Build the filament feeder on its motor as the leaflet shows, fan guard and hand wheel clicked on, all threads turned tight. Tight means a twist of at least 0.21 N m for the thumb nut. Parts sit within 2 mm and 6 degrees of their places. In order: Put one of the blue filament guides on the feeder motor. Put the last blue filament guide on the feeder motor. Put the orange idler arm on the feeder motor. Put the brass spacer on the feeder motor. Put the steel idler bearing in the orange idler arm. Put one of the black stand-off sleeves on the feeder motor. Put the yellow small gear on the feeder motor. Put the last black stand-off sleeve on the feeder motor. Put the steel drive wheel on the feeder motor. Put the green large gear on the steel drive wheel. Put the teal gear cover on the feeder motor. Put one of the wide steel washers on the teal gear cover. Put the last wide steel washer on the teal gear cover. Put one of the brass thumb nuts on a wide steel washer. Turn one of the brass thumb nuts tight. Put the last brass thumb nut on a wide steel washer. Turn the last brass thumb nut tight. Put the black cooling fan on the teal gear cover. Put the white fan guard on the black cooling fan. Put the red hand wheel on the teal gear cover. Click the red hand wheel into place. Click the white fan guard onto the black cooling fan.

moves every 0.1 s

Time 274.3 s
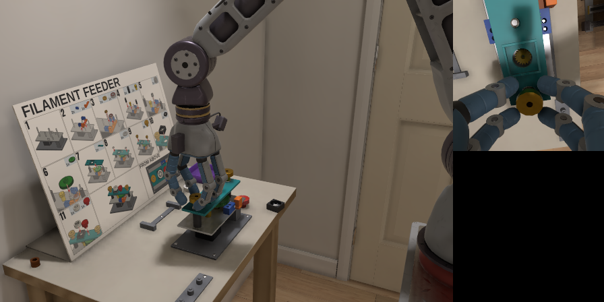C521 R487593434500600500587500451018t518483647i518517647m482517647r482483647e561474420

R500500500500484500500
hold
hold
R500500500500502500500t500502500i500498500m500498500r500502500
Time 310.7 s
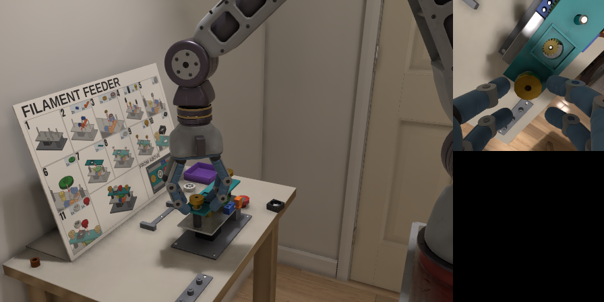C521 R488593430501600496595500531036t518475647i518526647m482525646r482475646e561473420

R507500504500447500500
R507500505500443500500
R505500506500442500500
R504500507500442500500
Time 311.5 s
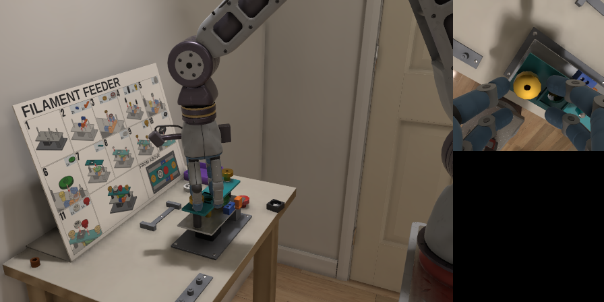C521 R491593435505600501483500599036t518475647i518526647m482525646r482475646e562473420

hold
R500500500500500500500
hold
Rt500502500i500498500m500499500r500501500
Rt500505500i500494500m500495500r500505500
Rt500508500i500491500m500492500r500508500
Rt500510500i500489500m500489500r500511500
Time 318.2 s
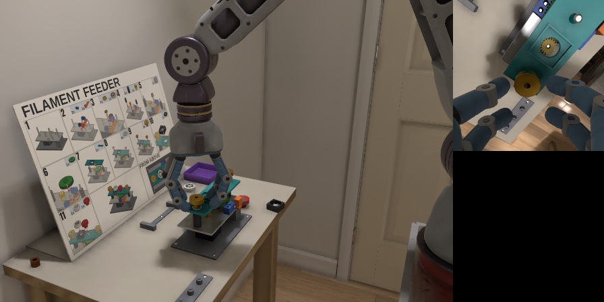C521 R488590430501600496598500522037t518473646i518526647m482526646r482474646e562473419

R510476512505481502500
R513487517508472503500
R517496519509466505500i500501500
R518502520508465506500
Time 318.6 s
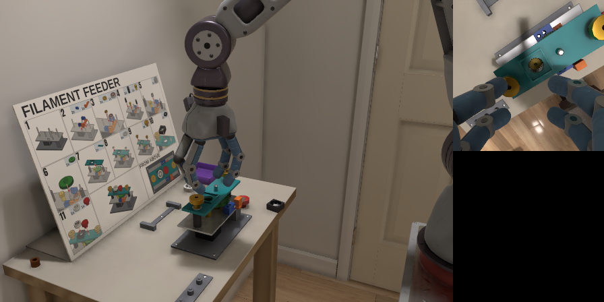C521 R493585436496600505585501553040t518472646i518528647m482528646r482472646e571469419

R520505520507465506500
R520506520507466507500
R521506519506466508500
R520506519505466509500
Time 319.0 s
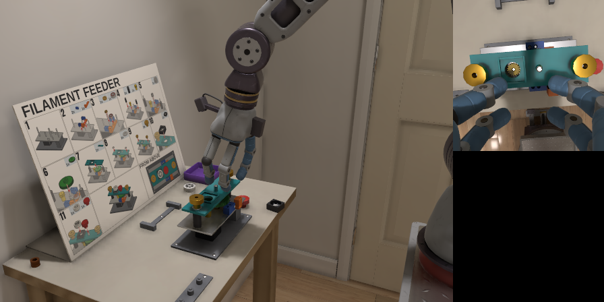C521 R501587444483598509550501587040t518472646i518528647m482528646r482472646e582466419

R519506518504470508500
R517505516503474507500
R515504514501476507500
R514504513500477506500
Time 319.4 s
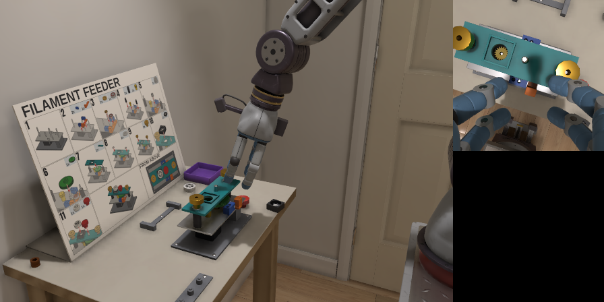C521 R509590451468595502509501600040t518472646i518528647m482528646r482472646e589464420

R514504513500478506500
R514504512500478506500
R515504514500477507500
R516505515499475507500
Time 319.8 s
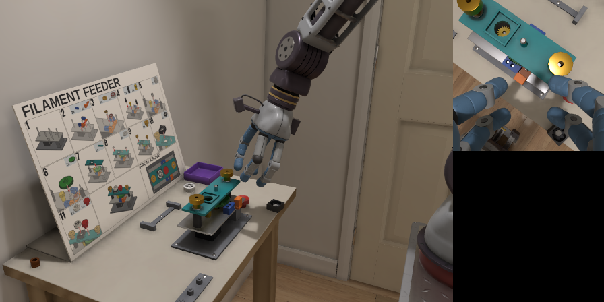C521 R514591456462592492482501598041t518472646i518528647m482528646r482472646e590464424

R518505517498474507500
R520506519497470508500
R522508522496467509500
R523516523495466508500
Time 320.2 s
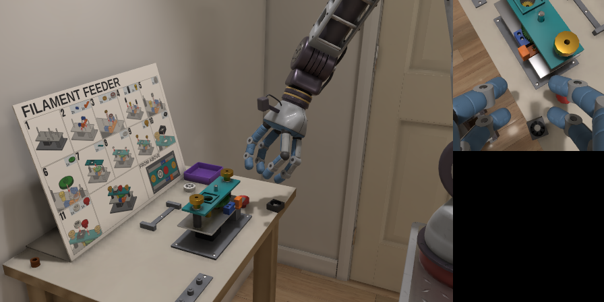C521 R523594464459586469439500580041t518472646i518528647m482528646r482472646e587467434

R522524522494468507500
R515528515495478504500
R508526508498488502500
R502516502
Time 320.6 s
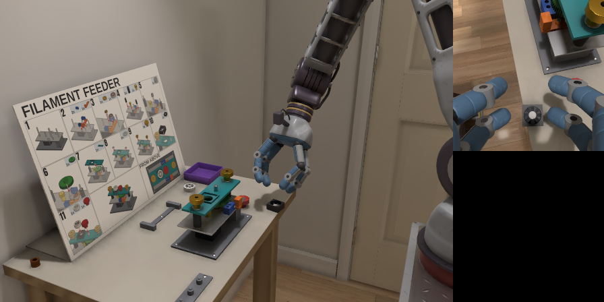C521 R529603468465582454421500561041t518472646i518528647m482528646r482472646e580474453

R501507501
hold
hold
R498511501
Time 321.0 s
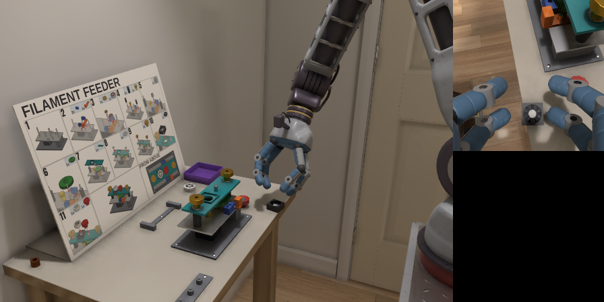C521 R529605469465582454420500560041t518472646i518528647m482528646r482472646e579475454

R496523502
R496526501
R499519500
R500510500
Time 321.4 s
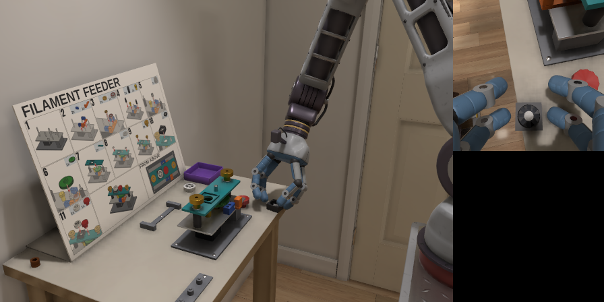C521 R528614469466582454420500560041t518472646i518528647m482528646r482472646e574480460

hold
R500500500
hold
Rt500501500i500498500m500499500r500501500
R500501500t500504500i500494500m500495500r500505500
Rt500508500i500491500m500492500r500508500
Rt500510500i500495500m500490500r500510500
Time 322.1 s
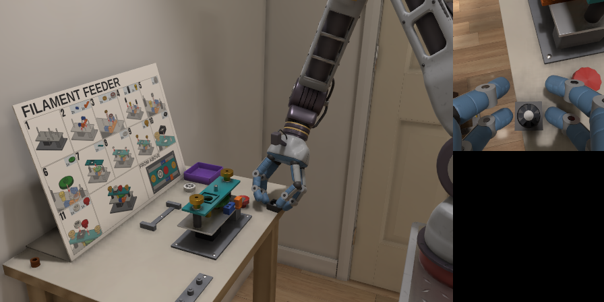C521 R528615469466582454420500560035t518474646i518525647m482525646r482475646e574480461

Rt500504500i500494500m500495500r500505500
Rt500504500i500495500m500501500r500499500
Rt500501499i500496498m500495498r500505498
Rt500505499i500492497m500489497r500510497
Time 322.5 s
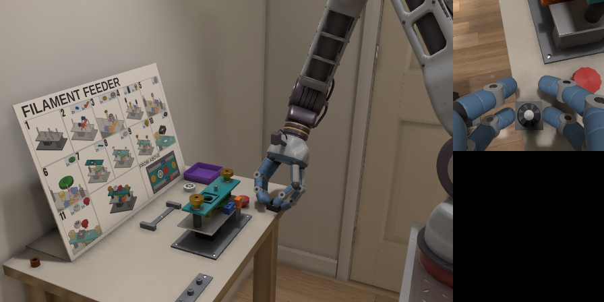C521 R528615469466582454420500560020t518482646i518517646m482522647r482478647e574480461

Rt500507497i500488495m500484495r500516495
Rt500507497i500489496m500484494r500516494
hold
Ri500498499
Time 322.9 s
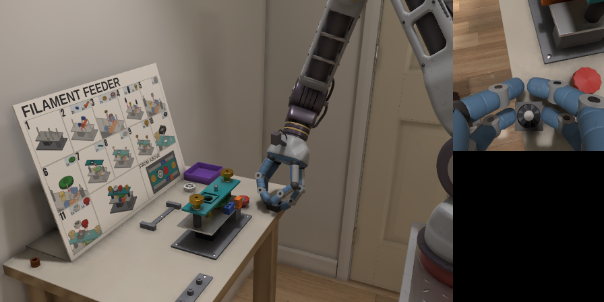C521 R528615469466582454420500560001t518489643i518506642m482520646r482479646e574480461

Rr500516495
hold
Rt500500501
hold
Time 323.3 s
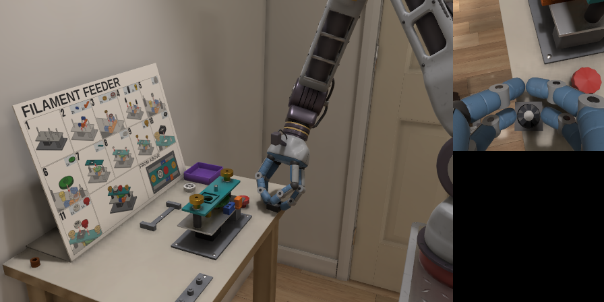C521 R528615469466582454420500560000t518490643i518506642m482520646r482479646e574480461

R500498500m500485495
R500487500
R500474500
R500458500
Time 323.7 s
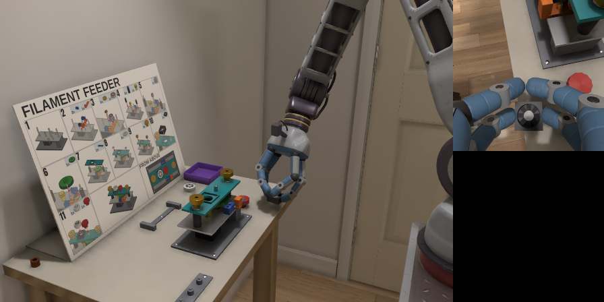C521 R528608469466582454420500560000t518489644i518506642m482520646r482479646e576478457

R498448498
R491445493500499500500
R480452485499497500500
R466470474499495500500
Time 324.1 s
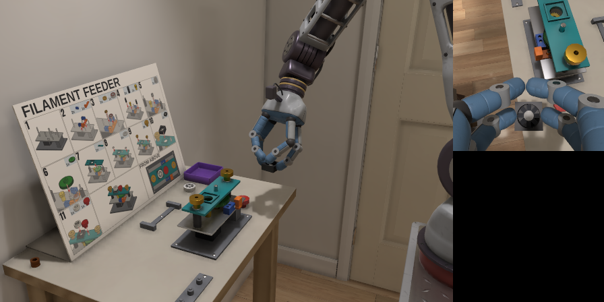C521 R524589466466582454419500559000t518489644i518506642m482520646r482479646e584470443

R456488466499493500500
R451500463500493500500
R451502463500493500500
R452503463499493500500
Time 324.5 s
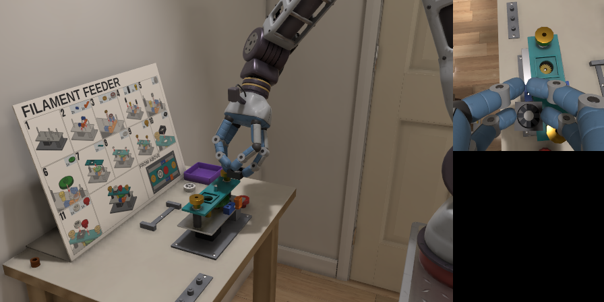C521 R503586450472582451413501550000t518489644i518506642m482520646r482479646e576470438

R457506466499494501500
R468509475500495501500
R479510484500497501500
R490508493
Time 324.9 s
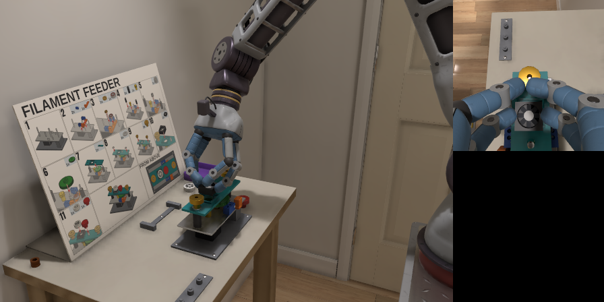C521 R491589441475582449410501544000t518490644i518506642m482520646r482479646e566474437

hold
hold
hold
R500502500
R500504500
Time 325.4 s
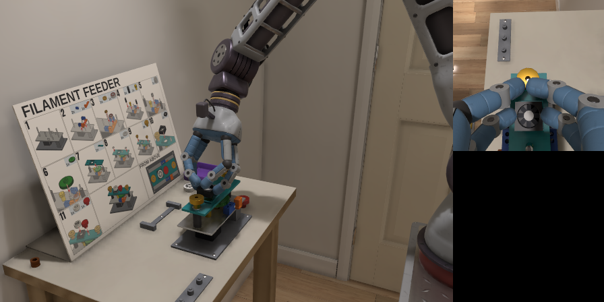C521 R491590441475582449410500544000t518490644i518506642m482520646r482479646e565474437

R500505500
R500504500
R500504500
R500504500
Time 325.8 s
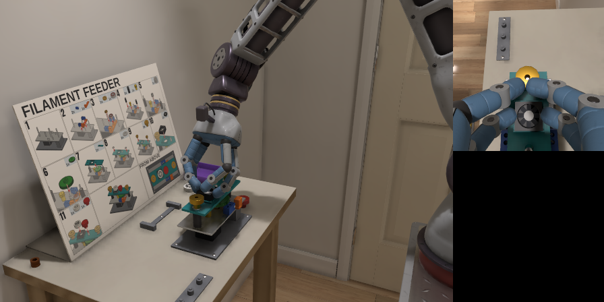C521 R490592441475582448410500544000t518490644i518506642m482520646r482479646e564475438

hold
hold
hold
Rt500499500i500502501m500487496r500514496
Rt500493502i500509503m500494498r500506498
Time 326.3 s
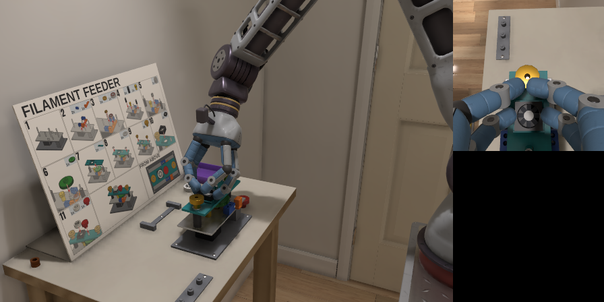C521 R490593441475582448410500544002t518489644i518507642m482520646r482479647e564475438

Rt500487503i500517505m500503500r500498500
Rt500486503i500518504m500506500r500495500
Rm500506500r500495500
Rr500496500
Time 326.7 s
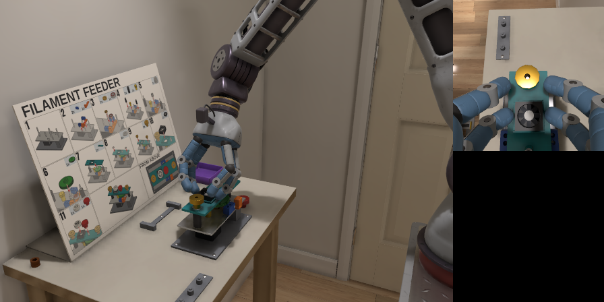C521 R490593441475582448410500544034t518475647i518524646m482526646r482475647e564475438

Rt500499500m500501500r500498500
hold
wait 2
R499488504t500498500i500502500m500502500r500498500
R497477512501501499500
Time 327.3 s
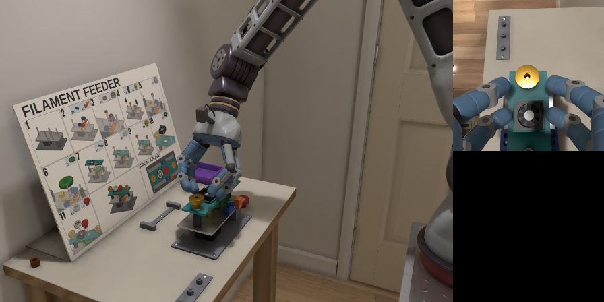C521 R490593441475582448410500544036t518474647i518526646m482526646r482474647e564475438

R493480530503503498500i500502500
R488495548504505498500
R485507559505506498500
R484513561505506497500
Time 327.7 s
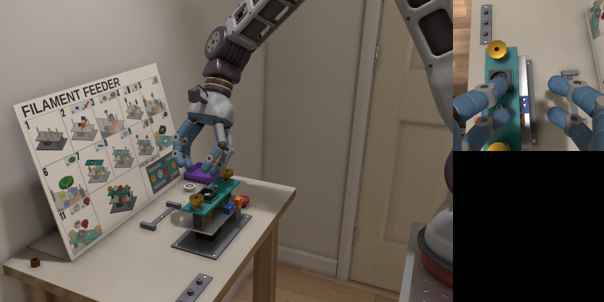C521 R486587458474585454413500549039t518472647i518528647m482528646r482472647e563477443

R484516562506506497500
R485518561506507497500
R486523555505507497500
R488530546504505497500
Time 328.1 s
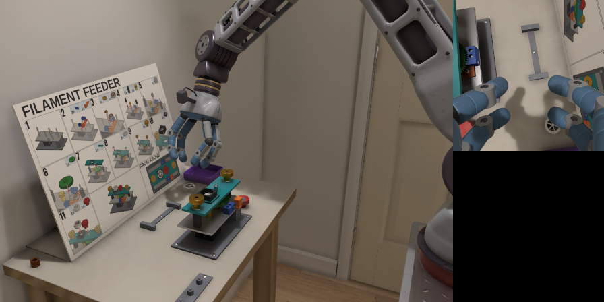C521 R481595483475589463418501557040t518472647i518528647m482528646r482472647e556487455

R492532530503503498500
R497528514
R499517503
hold
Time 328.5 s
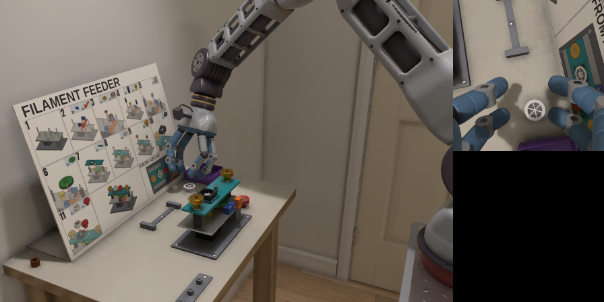C521 R479606492476591465419501559040t518472647i518528647m482528646r482472647e551494462

R500500500
R500500500
R500502500
R498512502
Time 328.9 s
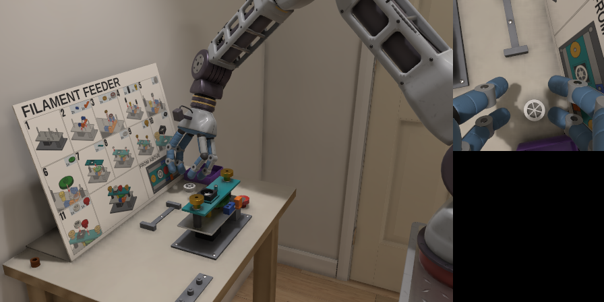C521 R479606492475591466419501559040t518472647i518528647m482528646r482472647e550494462

R495522504501501500500
R496525504
R498519501
R500511500500500501500
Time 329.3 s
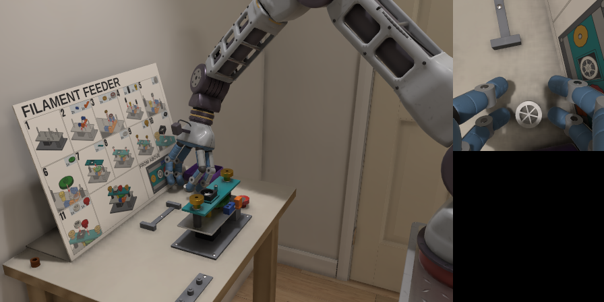C521 R477616493475591466420500560040t518472647i518528647m482528646r482472647e547499465

hold
R500500500
hold
Rt500502500i500498500m500499500r500502500
R500501500t500506500i500495500m500495500r500506500
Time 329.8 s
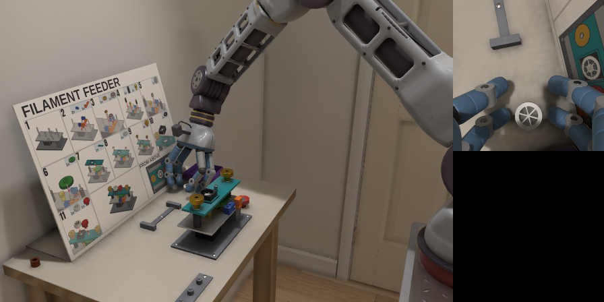C521 R477616493474591466420500560038t518473647i518527646m482528646r482472647e547499465

Rt500509500i500492500m500492500r500509500
Rt500506500m500489500r500511500
Rt500506500i500495500m500495500r500505500
Ri500495500m500499500
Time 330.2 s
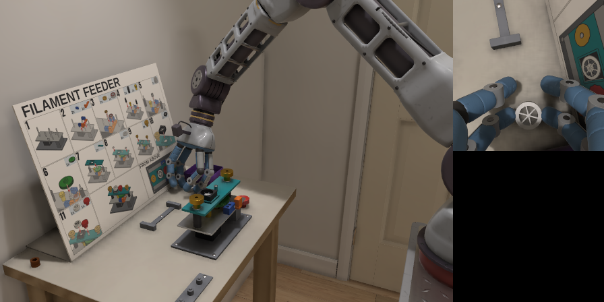C521 R477616493475591466420500560023t518481647i518520647m482521647r482479647e547499465

Rt500503499i500496499m500496498r500505498
Rt500505497i500492497m500490496r500511496
Rt500508496i500488495m500485494r500516494
Rt500507497m500485495
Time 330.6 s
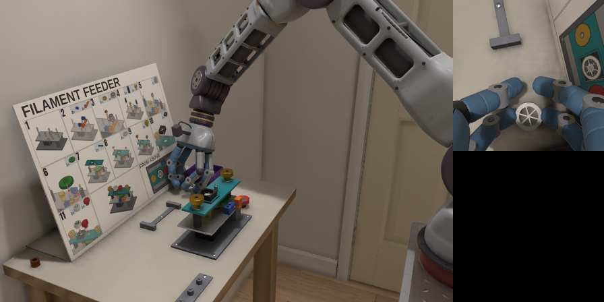C521 R477616493475591466420500560009t518487644i518512644m482520646r482480646e547499465

Rr500515495
Ri500498499
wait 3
R500490500
R500477499
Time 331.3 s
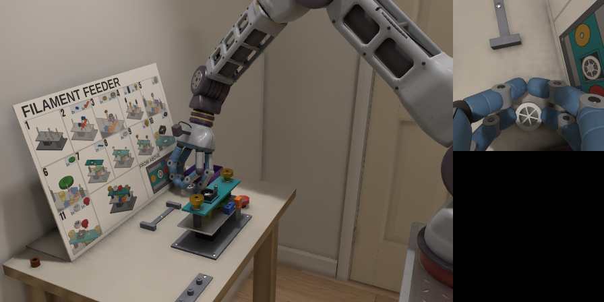C521 R477615493475591466420500560000t518491643i518507642m482520646r482480646e547499465

R502463492500499500500
R504458483500498500500
R509462467500497500500
R512472455500496500500
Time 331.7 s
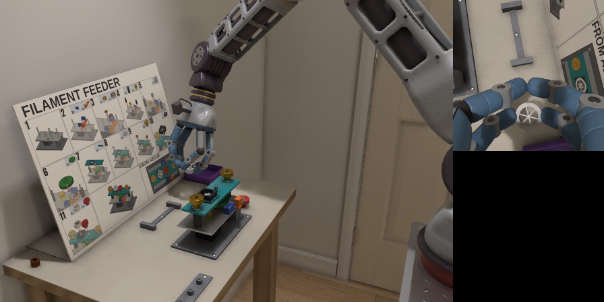C521 R479600486475591466419499558000t518491643i518507642m482520646r482480646e553489457

R514479447500495499500
R514483445500494499500
R514484444499494500500
R514485445499494500500
